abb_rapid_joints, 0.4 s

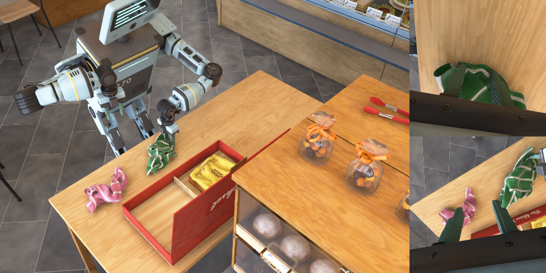R joints 149 59 -100 136 -62 92 -89, 318 -231 293, 0 0 -100, 27 96 0, 50. L joints 94 15 -95 107 69 -85 3, 372 3 16, -1 -1 -100, 100 0 -1, 40. Torso joints 434. Base. Camera 1579 -834 1433, -54 48 -69, 68 73 -2
T_ROB_R: MoveAbsJ [149.1,59.0,-100.1,136.1,-62.5,91.6,-88.7], vmax, fine, tool0;
T_ROB_R: g_MoveTo 49.6;
T_ROB_L: MoveAbsJ [94.0,15.4,-95.2,107.1,69.5,-85.3,3.1], vmax, fine, tool0;
T_ROB_L: g_MoveTo 40.3;
Set_torso [434.4];
Set_base [0.0,0.0,0.0];

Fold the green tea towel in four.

T_ROB_R: MoveAbsJ [149.1,59.0,-100.1,136.0,-62.5,91.6,-88.8], vmax, fine, tool0;
T_ROB_L: MoveAbsJ [93.7,15.4,-95.5,106.9,68.7,-85.0,3.1], vmax, fine, tool0;
T_ROB_L: g_MoveTo 34.3;
Set_base [0.1,0.0,0.0];
